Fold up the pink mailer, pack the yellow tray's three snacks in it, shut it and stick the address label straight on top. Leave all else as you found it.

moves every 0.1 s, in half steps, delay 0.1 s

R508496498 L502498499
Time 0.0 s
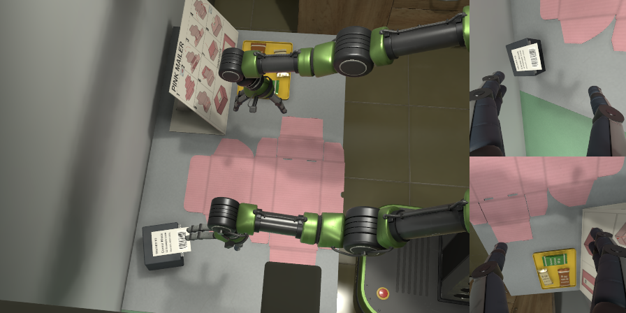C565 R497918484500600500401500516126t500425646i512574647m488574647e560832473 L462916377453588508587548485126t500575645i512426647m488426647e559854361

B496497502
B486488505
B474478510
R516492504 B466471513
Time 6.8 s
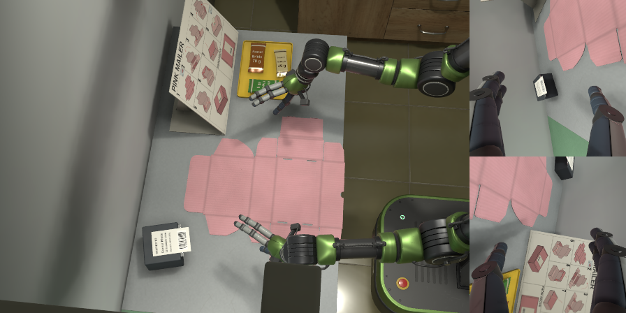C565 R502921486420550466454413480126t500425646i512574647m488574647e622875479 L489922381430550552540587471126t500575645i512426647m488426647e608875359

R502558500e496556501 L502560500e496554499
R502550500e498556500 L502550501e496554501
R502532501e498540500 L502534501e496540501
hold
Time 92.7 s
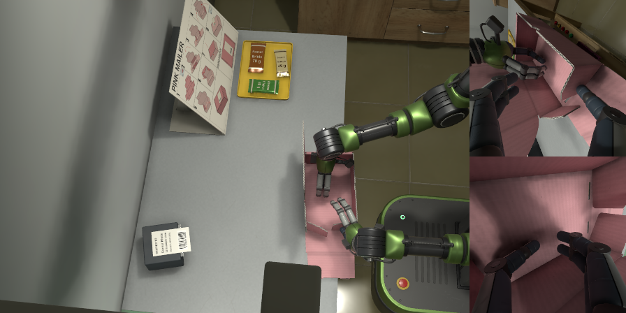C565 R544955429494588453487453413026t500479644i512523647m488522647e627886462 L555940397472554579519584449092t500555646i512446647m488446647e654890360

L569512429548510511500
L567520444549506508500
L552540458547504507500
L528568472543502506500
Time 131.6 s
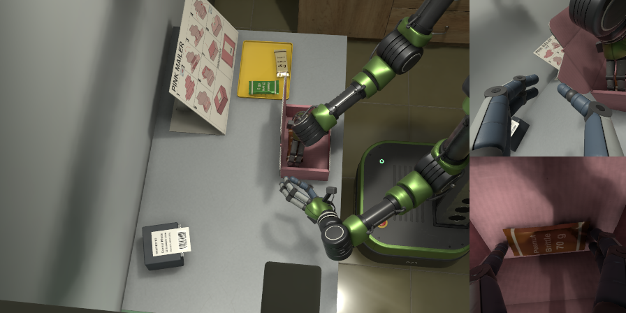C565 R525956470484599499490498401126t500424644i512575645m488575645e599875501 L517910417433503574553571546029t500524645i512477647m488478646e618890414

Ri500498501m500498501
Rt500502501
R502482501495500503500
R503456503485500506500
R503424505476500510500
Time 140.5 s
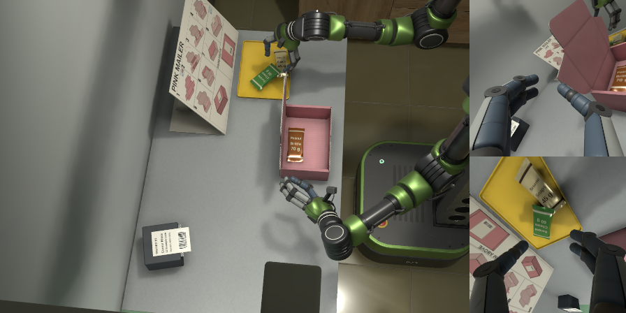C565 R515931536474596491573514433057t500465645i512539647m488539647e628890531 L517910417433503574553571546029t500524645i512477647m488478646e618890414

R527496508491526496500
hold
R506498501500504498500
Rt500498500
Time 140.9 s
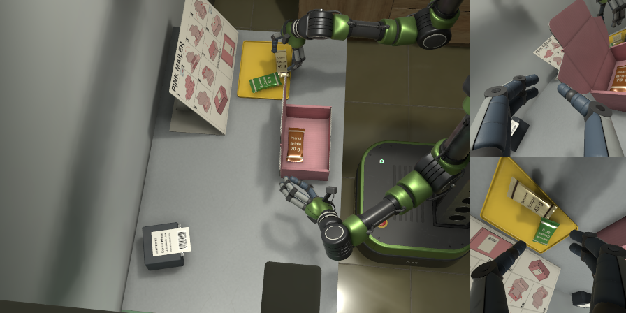C565 R518930537474596490565510425070t500456646i512543647m488543646e629890531 L517910417433503574553571546029t500524645i512477647m488478646e618890414

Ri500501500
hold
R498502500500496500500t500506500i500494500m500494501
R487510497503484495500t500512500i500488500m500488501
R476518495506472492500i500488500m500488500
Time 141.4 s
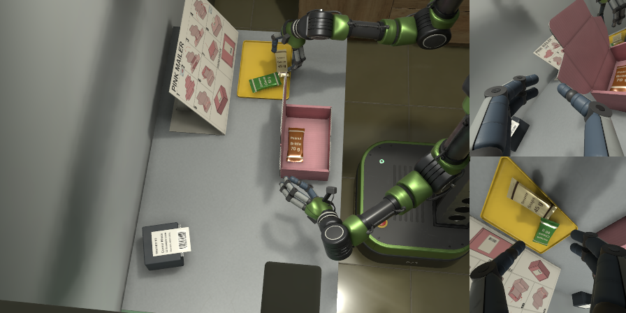C565 R518930537474596490566510425069t500456646i512543647m488542646e629890531 L517910417433503574553571546029t500524645i512477647m488478646e618890414

R466524494510462489500t500501500i500499500m500499500
R463528492511458487500t500506499i500495500m500495499
R463528492511458487500t500505500m500496500
R463528490511458487500t500507499i500495499m500495499
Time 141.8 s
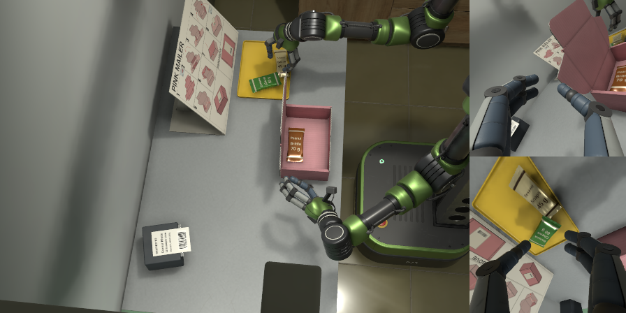C565 R512935536483598491580509441049t500466645i512533647m488533647e621889531 L517910417433503574553571546029t500524645i512477647m488478646e618890414

R463528492511458487500t500501500i500499500m500499500
R463528490511456487500t500501500i500499500m500499500
R463530490509456487500
R464534488510458489500i500499500
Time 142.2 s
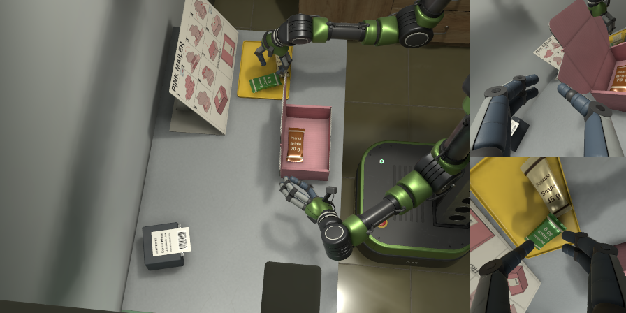C565 R506939534492600495592505462043t500470645i512530646m488530646e612886531 L517910417433503574553571546029t500524645i512477647m488478646e618890414

R471546482510460489500
R479556480508464490500t500499500
R488560484506474492500
R494554491
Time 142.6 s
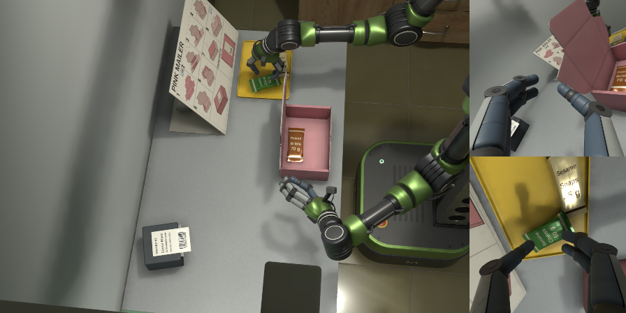C565 R502947531500600499599500484042t500470645i512529646m488529646e605884531 L517910417433503574553571546029t500524645i512477647m488478646e618890414

R499536496
hold
hold
hold
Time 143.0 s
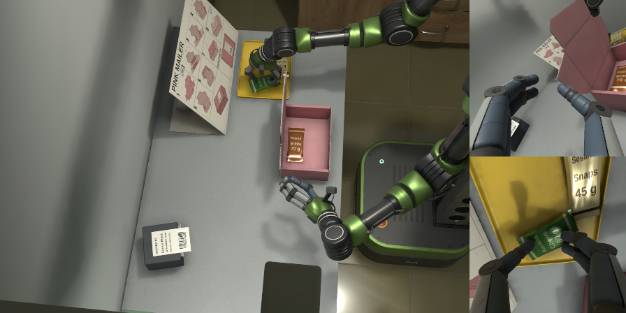C565 R501953530501600500599499488042t500469645i512529646m488529646e603883531 L517910417433503574553571546029t500524645i512477647m488478646e618890414

Rt500501500
hold
hold
Rm500500501
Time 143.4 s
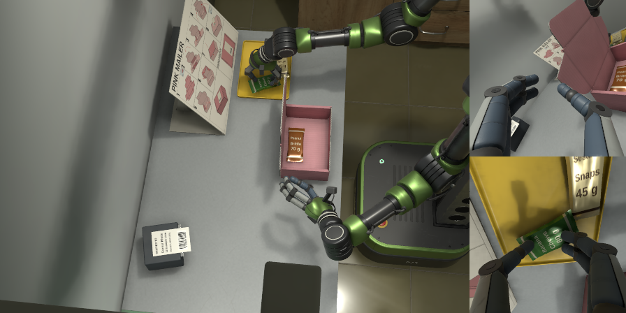C565 R501953530501600500599499488042t500470645i512529646m488529646e603883531 L517910417433503574553571546029t500524645i512477647m488478646e618890414

Ri500500501
R504502501
hold
R503502505500510500500
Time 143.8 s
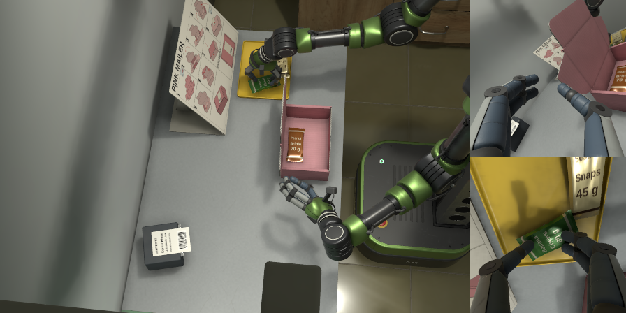C565 R501953530501600500599499488042t500470645i512529647m488529647e603883531 L517910417433503574553571546029t500524645i512477647m488478646e618890414

R502504508500526500500
R501502512500538500500
R499502513500546500500t500500501i500501500
R499502513500548500500
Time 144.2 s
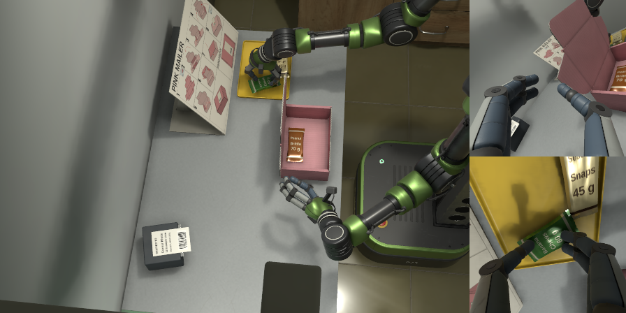C565 R501953531501600500597499478041t500470645i512528647m488529647e603883530 L517910417433503574553571546029t500524645i512477647m488478646e618890414

R499504513500550500500m500499500
R499504513500550500500
R499504515500550500500
R499502515500550500500t500498500m500500499
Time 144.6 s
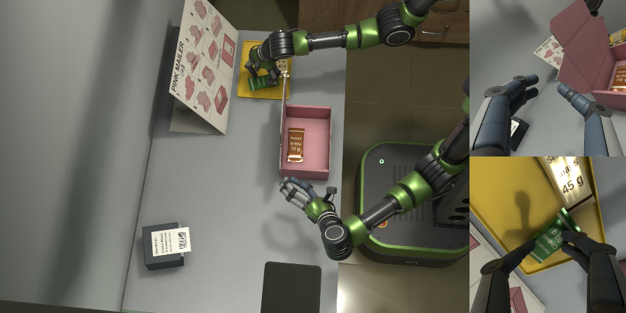C565 R500953533500600499588499453041t500471646i512529647m488529647e600882529 L517910417433503574553571546029t500524645i512477647m488478646e618890414

R499502515500550500500
R497502515502550500500
R499502513502550500500
R497502513502550500500
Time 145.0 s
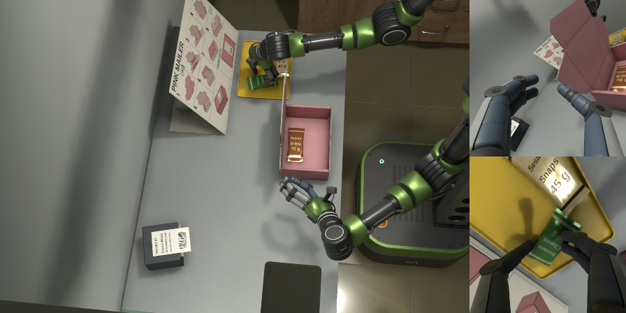C565 R499953535501600499570499429043t500469646i512530646m488529646e595879529 L517910417433503574553571546029t500524645i512477647m488478646e618890414

R499502513500548502500i500499500
R497502513500548502500
R497502513500548502500
R497502513502550500500t500501500m500500501
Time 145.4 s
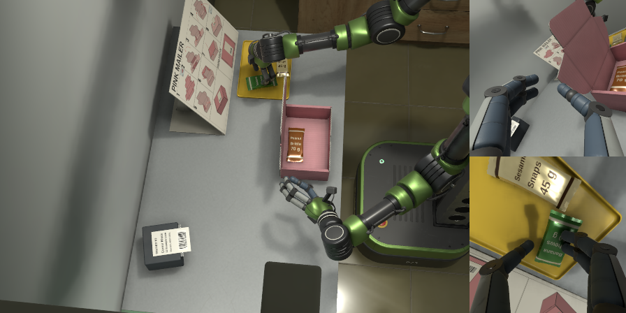C565 R499953537501600499549499413043t500469646i512529646m488529646e590876528 L517910417433503574553571546029t500524645i512477647m488478646e618890414

R497502513502550500500
R497502513502550500500i500500501
R499502513502550501500
R501502512502540501500
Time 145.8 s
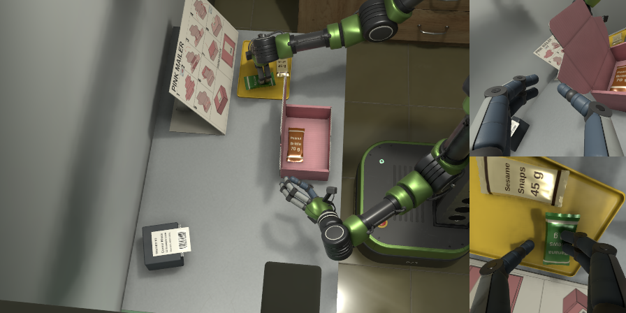C565 R498953539501600499524499403042t500470646i512528646m488530647e584871528 L517910417433503574553571546029t500524645i512477647m488478646e618890414

Rm500498500
hold
Ri500501500
Rm500498500
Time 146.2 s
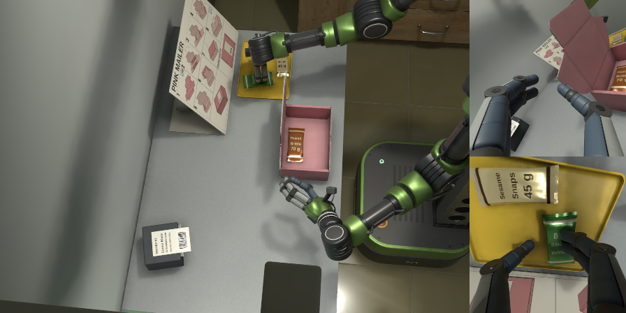C565 R497953539500600499511499401042t500470646i512528647m488530647e582869528 L517910417433503574553571546029t500524645i512477647m488478646e618890414

hold
R503494503500498502500t500494499i500507500m500503500
R502472501501492504500t500486499i500518500m500514500
R504450501504484507500t500479500i500527500m500526500
R504442499505476513500t500475500i500526499m500528499
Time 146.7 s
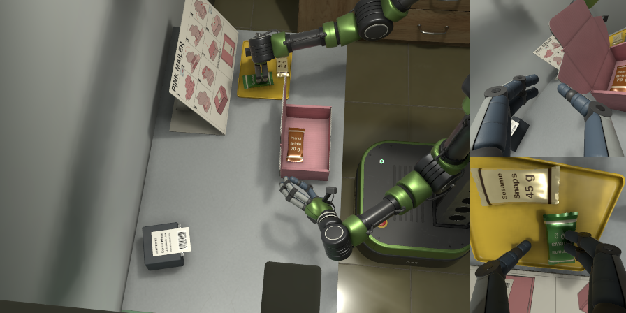C565 R497950540498600499514500401067t500458645i512543647m488541647e585872528 L517910417433503574553571546029t500524645i512477647m488478646e618890414

R506450501506468515500t500477500i500520499m500522499
R506458501506464517500
R506462501506462517500t500493500i500505500
R506464501507464519500t500498500m500502500
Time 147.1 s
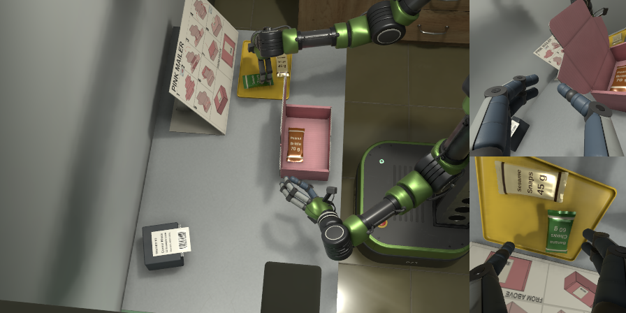C565 R498942540490599502532505405110t500436646i512563646m488563646e595879528 L517910417433503574553571546029t500524645i512477647m488478646e618890414

R504468501504468518500
R504476501503478512500
R502486501501488506500
hold
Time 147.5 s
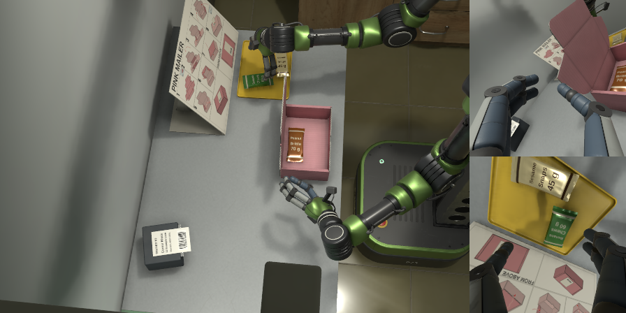C565 R498938540482598502545510411111t500435646i512563646m488564646e602882529 L517910417433503574553571546029t500524645i512477647m488478646e618890414

hold
hold
R501510494498510500500t500501500i500498500m500497500
R497520486496522499500t500510500i500489500m500489500
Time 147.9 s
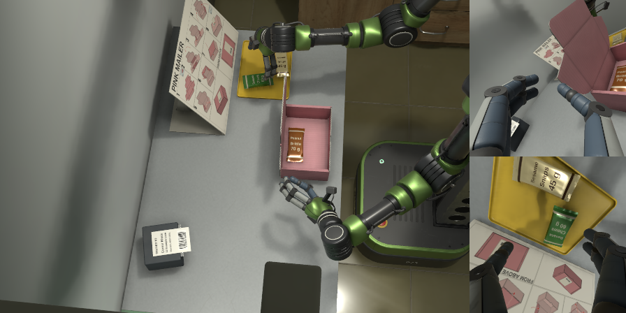C565 R498938539482598502545510411110t500436646i512563646m488563646e602882529 L517910417433503574553571546029t500524645i512477647m488478646e618890414

R495528481494530499500t500512500i500487500m500487500
R493530479493534497500t500511500i500487500m500487500
R495532479493536497500t500511500i500489500m500489500
R495532479493536497500t500504500i500494500m500494500
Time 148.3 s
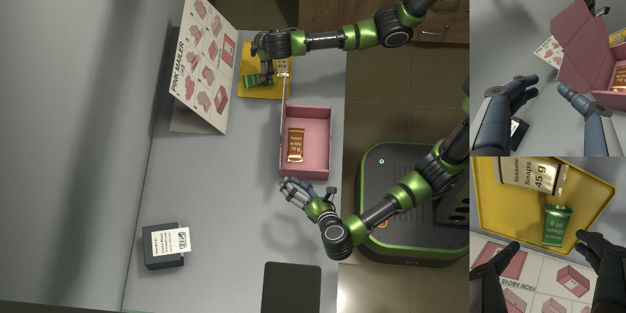C565 R497943536483599501528506404082t500449646i512548646m488548646e597880527 L517910417433503574553571546029t500524645i512477647m488478646e618890414

R495536481495532497500t500504500i500496500m500496500
R498542484496526499500t500501500
R498542490498516499500t500506500i500495500m500495500
R501542496t500501500i500498500m500498500
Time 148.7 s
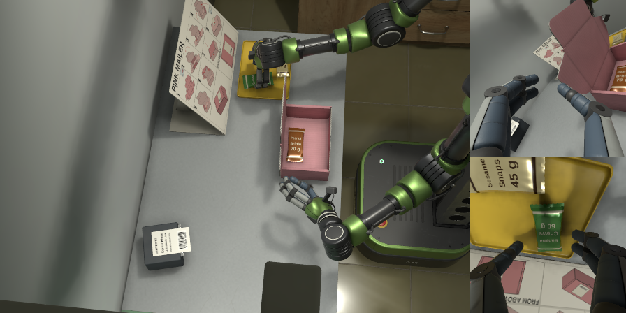C565 R496950533484599502513504401074t500453646i512544646m488544646e591876525 L517910417433503574553571546029t500524645i512477647m488478646e618890414

R502538500t500507499i500494500m500494500
R502534500t500500499i500501500m500501500
R502524501
Rt500498500i500503500
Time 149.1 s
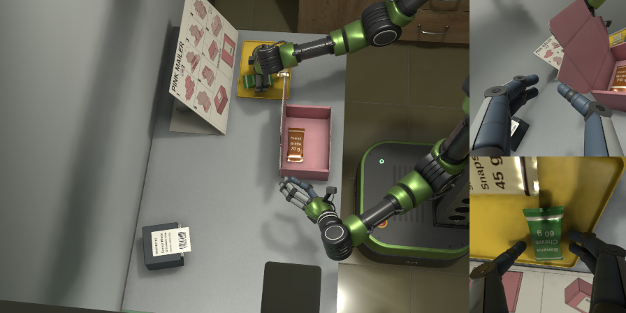C565 R496956533485599501512503401069t500456645i512542646m488542646e588874525 L517910417433503574553571546029t500524645i512477647m488478646e618890414

hold
R502504501i500502501
R502504501500502500500i500503501
hold
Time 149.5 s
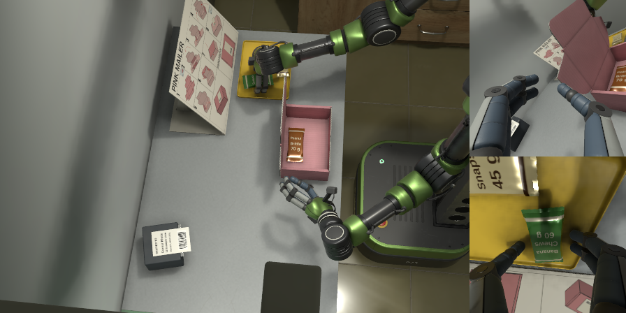C565 R496956533485599501512503401071t500455645i512542646m488543646e588874525 L517910417433503574553571546029t500524645i512477647m488478646e618890414

Ri500504501
hold
Rt500509500i500492501m500491500
Rt500513500i500488500m500488500
Rt500512500m500488500
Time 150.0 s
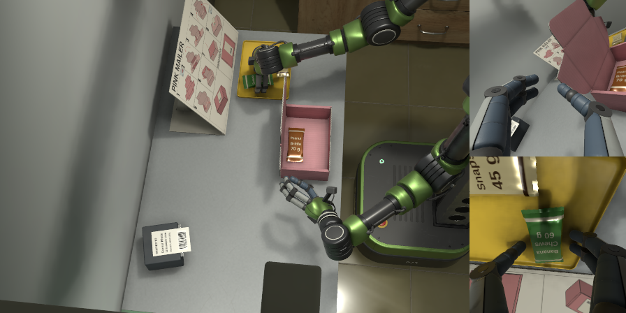C565 R496956533485599500511502401060t500462645i512540646m488537646e587874525 L517910417433503574553571546029t500524645i512477647m488478646e618890414

Rt500501500i500498500m500499500
Rt500504500i500496500m500497500
Rt500505499m500496499
Ri500496500
Ri500494500m500495499
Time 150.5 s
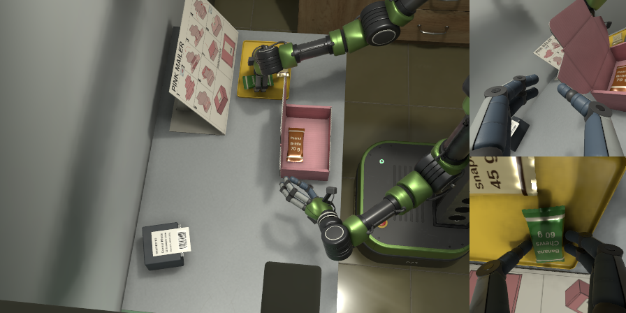C565 R495956533485599501511502401048t500468645i512535646m488533646e587874525 L517910417433503574553571546029t500524645i512477647m488478646e618890414

Rt500504500m500495500
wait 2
R507504504498512500500
R508504506496524501500
R510504508496534501500
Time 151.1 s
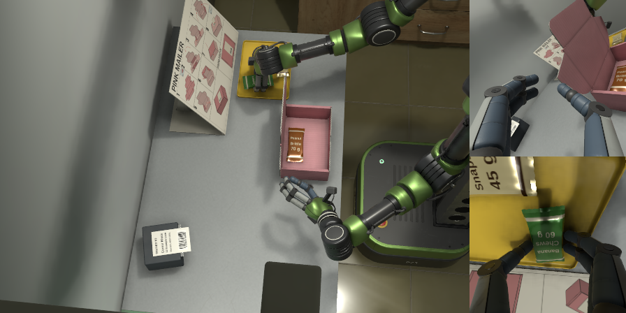C565 R496956533485599501508502400047t500468645i512533646m488532647e587874525 L517910417433503574553571546029t500524645i512477647m488478646e618890414

R510504508496538501500
R512504507494538499500
R512504507494540499500
R512504507494540499500
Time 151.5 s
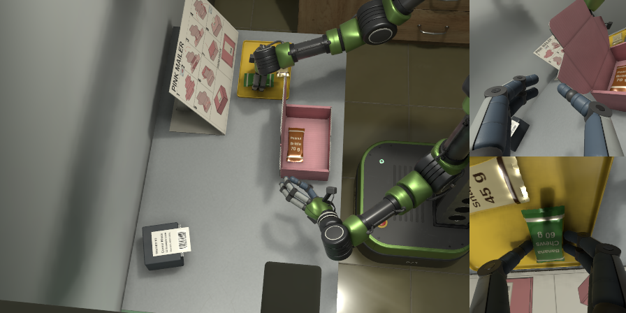C565 R496956534484599501486499401047t500468645i512533646m488532647e584871525 L517910417433503574553571546029t500524645i512477647m488478646e618890414

R510504508494540499500
R508504508492540500500
R508504508492538500500
R508504508492540500500
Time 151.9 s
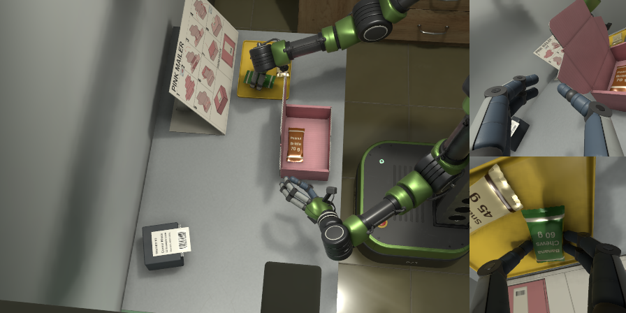C565 R497956535484599502465496407047t500468645i512534646m488532647e580868525 L517910417433503574553571546029t500524645i512477647m488478646e618890414

R508504508492540500500
R508506508492540500500
R506506509494538499500
R506506507496528499500
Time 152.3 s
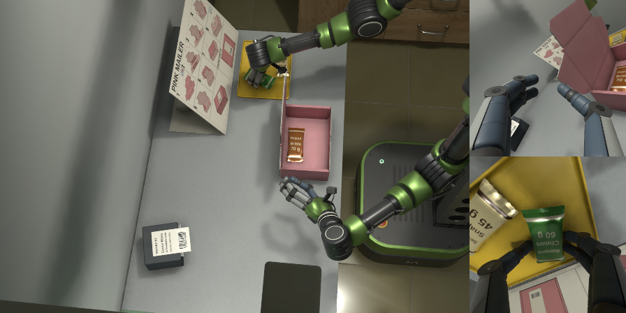C565 R497956536483599502446493416047t500469645i512534646m488532647e576864526 L517910417433503574553571546029t500524645i512477647m488478646e618890414

R507506503496516499500
hold
hold
hold
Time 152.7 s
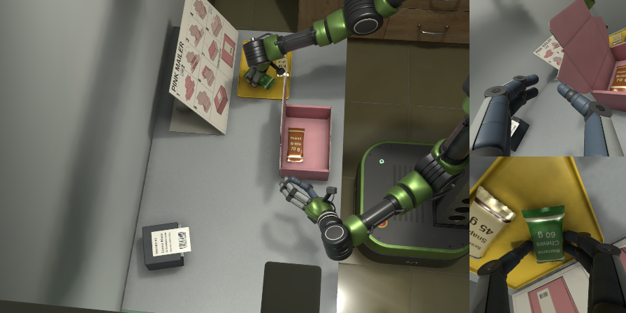C565 R497956536484599502440492420047t500469645i512534646m488532647e574862527 L517910417433503574553571546029t500524645i512477647m488478646e618890414

R502498501500500500500
hold
hold
hold
hold
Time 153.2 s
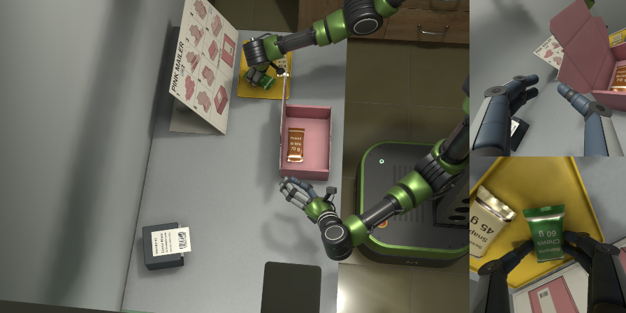C565 R497955536484599503440492420044t500469645i512532646m488530646e574862527 L517910417433503574553571546029t500524645i512477647m488478646e618890414

R502498501500500500500
hold
Rt500505499i500495499m500496499
hold
hold
Ri500496500
Rt500504500m500497500
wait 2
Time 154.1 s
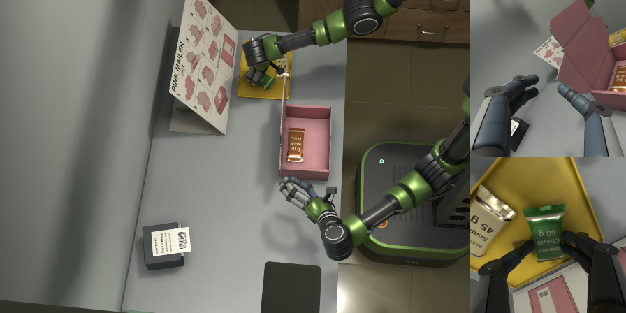C565 R497955536484599503440493420042t500470645i512530646m488529646e573862527 L517910417433503574553571546029t500524645i512477647m488478646e618890414

Rt500501500i500499500m500499500
Rt500499500i500501500m500501500
Rt500498500i500502500m500502500
Rt500497500i500503500m500504500
Rt500496500i500504500m500505500
Rt500488500i500512500m500511500
Rt500477499i500519500m500518500
Rt500474500i500524500m500524500
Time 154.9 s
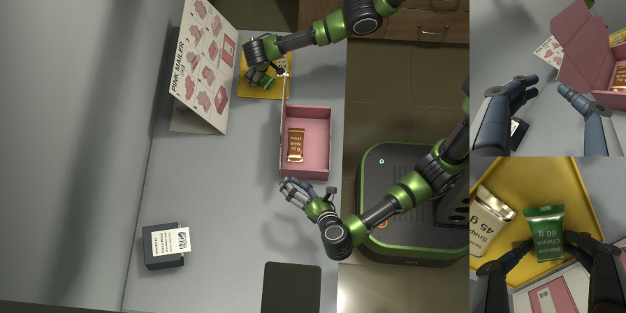C565 R497955536484599503440493420059t500462645i512539646m488537646e573862527 L517910417433503574553571546029t500524645i512477647m488478646e618890414

Rt500477500i500522500m500524500
hold
Rt500494500
hold
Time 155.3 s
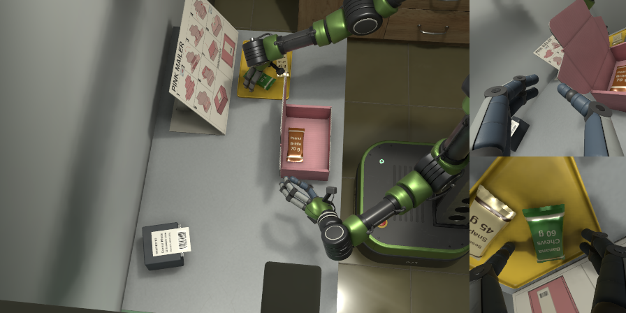C565 R497955536484599503440493420110t500436645i512563647m488562647e574862527 L517910417433503574553571546029t500524645i512477647m488478646e618890414

hold
R502496501
R504476501498494500500
R506452499500486500500
R508448500502474501500
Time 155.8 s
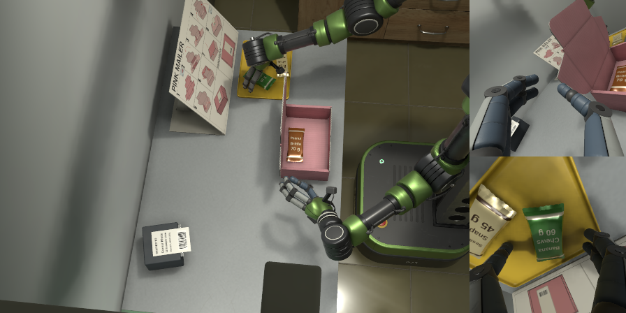C565 R497953536484599502442492419112t500435645i512564647m488564647e576865527 L517910417433503574553571546029t500524645i512477647m488478646e618890414

R508458500506464501500
R508474500509456502500
R504482501511452502500
R502486501511452502500
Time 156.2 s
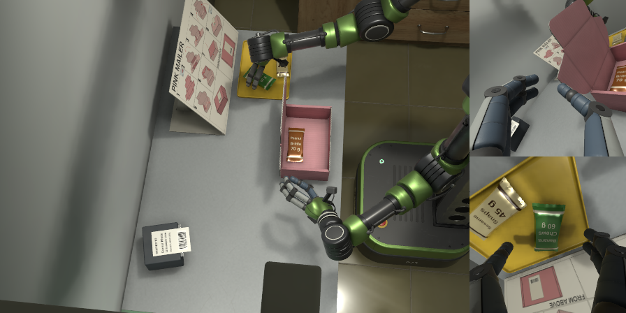C565 R498947536483599502461495408112t500435645i512564647m488564647e585872526 L517910417433503574553571546029t500524645i512477647m488478646e618890414

R502488501511452502500
R502488500511452502500
R504488499511452502500
R504486499511452502500
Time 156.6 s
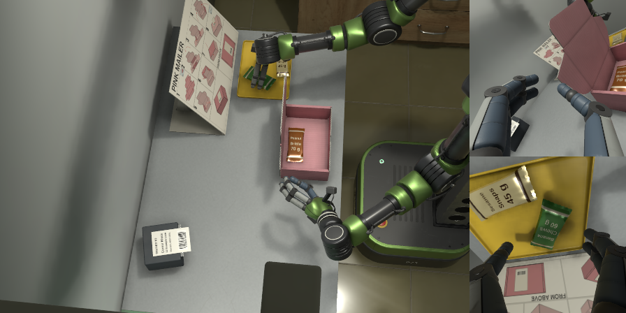C565 R498945536482598503487501401112t500435645i512564647m488564647e591876526 L517910417433503574553571546029t500524645i512477647m488478646e618890414

R502486501511452502500
R502486501511452504500
R502488501511452504500
R502488501511452504500
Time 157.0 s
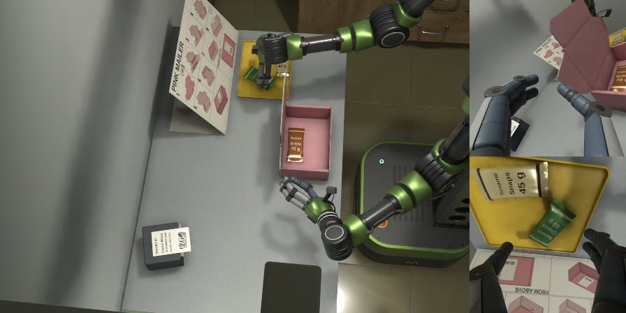C565 R498943536480598504514507401112t500435645i512564647m488564647e597880526 L517910417433503574553571546029t500524645i512477647m488478646e618890414

R502488501511452502500
R502486501511452502500
R502486501509452502500
R502486501509452502500
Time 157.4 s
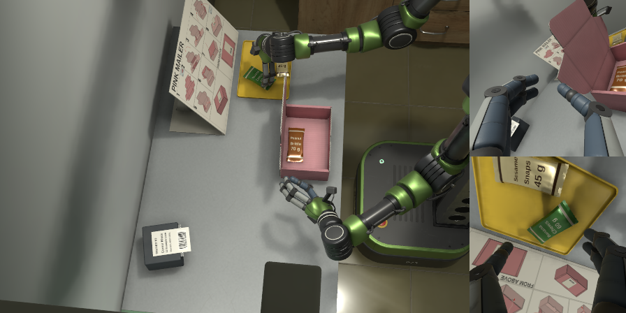C565 R498941536479598504537512408112t500435645i512564647m488564647e601882527 L517910417433503574553571546029t500524645i512477647m488478646e618890414

R502486501511452502500
R502488501511452502500
R502486501511452504500
R504488501509452502500
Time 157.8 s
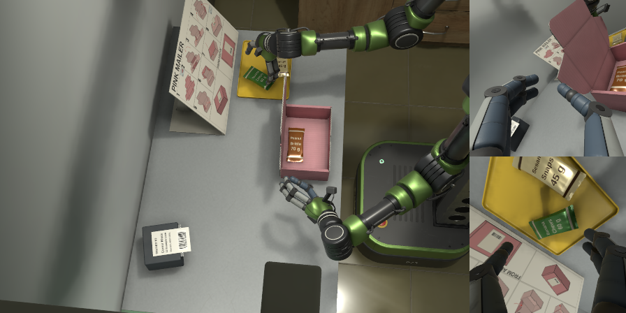C565 R498939536477597504563518424112t500435645i512564647m488564647e608885528 L517910417433503574553571546029t500524645i512477647m488478646e618890414

R502486501509454502500
R502490501507464503500
hold
hold
